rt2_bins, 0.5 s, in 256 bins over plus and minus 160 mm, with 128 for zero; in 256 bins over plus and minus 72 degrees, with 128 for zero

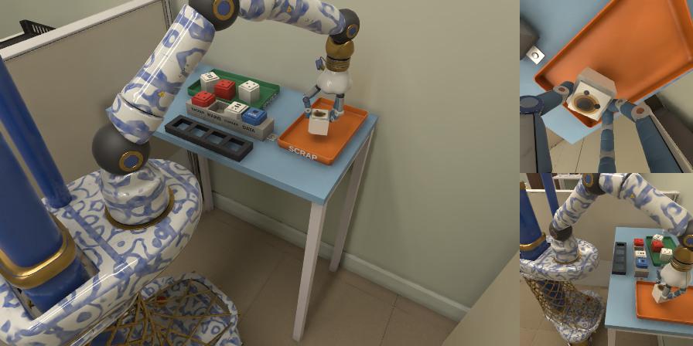R 583 -176 963, 1 0 -100, 52 -85 0, 34, tips 0 -58 146, 4 6 145, -6 6 144. Base. Camera -185 -598 1527, 55 49 -67, 66 -75 0

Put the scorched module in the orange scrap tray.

0 129 125 105 128 129 126 199 128 128 128 129 127 129 127 128 129 128 128 128
